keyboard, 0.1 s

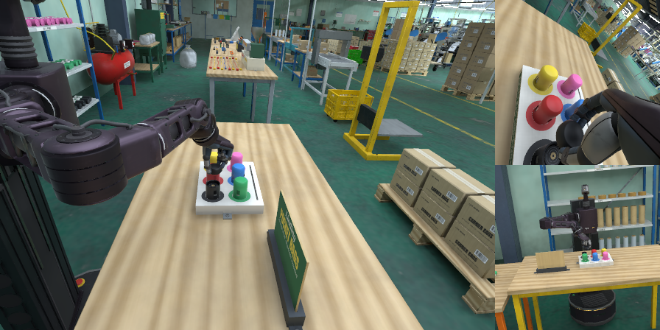R -63 370 652, 1 100 0, 56 -1 83, 34, tips 13 13 104, 20 60 105, 6 59 105, -8 34 48, -18 34 43. Base. Camera 1343, 3 48 88, 100 -7 0

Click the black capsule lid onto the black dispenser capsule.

> a1 f1 s3 x15
